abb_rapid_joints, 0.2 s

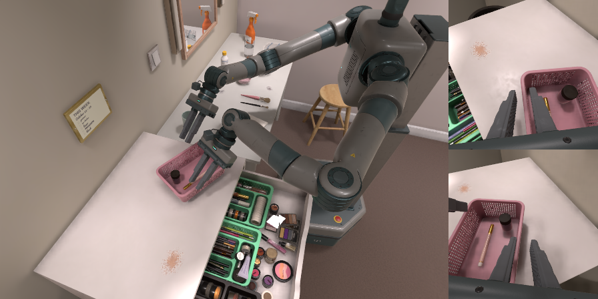R joints 67 -16 -57 56 -132 60 10, 743 338 221, 38 62 -69, 78 -61 -13, 26. L joints 70 66 -73 109 -137 88 96, 660 527 206, 46 42 -78, 78 -62 13, 26. Torso joints 712. Camera 493 1017 949, 9 -66 -75, -99 -14 0
T_ROB_R: MoveAbsJ [67.3,-16.1,-56.8,55.8,-132.1,59.8,10.1], vmax, fine, tool0;
T_ROB_R: g_MoveTo 26.4;
T_ROB_L: MoveAbsJ [69.9,65.8,-72.6,109.3,-136.5,87.8,96.4], vmax, fine, tool0;
T_ROB_L: g_MoveTo 25.6;
Set_torso [711.8];

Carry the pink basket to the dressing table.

T_ROB_R: MoveAbsJ [66.2,-16.5,-58.0,56.1,-133.0,58.6,11.2], vmax, fine, tool0;
